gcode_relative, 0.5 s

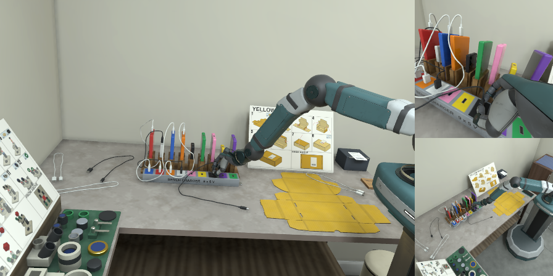R 526 -552 44, 53 -1 -85, 7 -100 5, 4, tips 19 33 107, 19 59 108, 7 45 63. Base. Camera 697 738 707, -10 -93 -37, -99 6 10

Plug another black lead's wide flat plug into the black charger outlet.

G91 G1 X-0.4 Y-1.1 Z7.4 A0.0 B0.0 C0.0 S0.0
M100 (thumb) -0.2 -12.9 11.7
M100 (index) -3.0 10.7 11.7
